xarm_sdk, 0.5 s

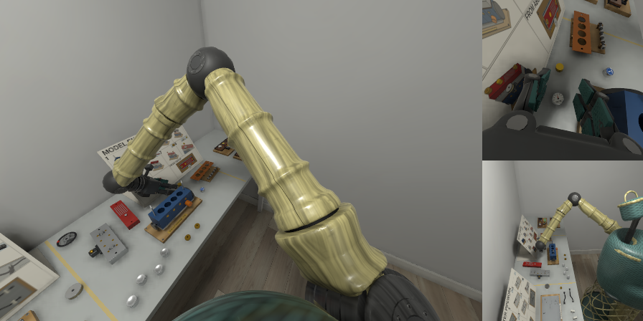R 766 -37 58, 32 -59 -74, -88 -48 0, 54. Base. Camera 124 -47 623, 68 -43 -60, -53 -85 0
arm.set_servo_cartesian([766.0, -37.4, 58.1, 179.8, -42.3, -61.2])
arm.set_gripper_position(409)
base.move(0.0, 0.0, 0.0)

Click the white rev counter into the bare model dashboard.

arm.set_servo_cartesian([765.3, -37.2, 42.4, 179.8, -42.3, -61.2])
arm.set_gripper_position(292)
base.move(0.1, 0.0, 0.0)
